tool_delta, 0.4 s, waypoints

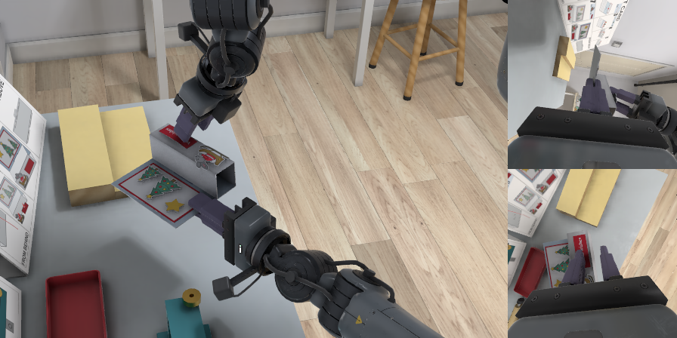R -84 695 915, -34 89 31, 67 -1 74, 31. L -67 762 805, -74 1 67, 0 -100 1, 2. Camera 911, 1 65 76, 100 -2 0

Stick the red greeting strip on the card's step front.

R504500494500500500500 L500502500499500499499
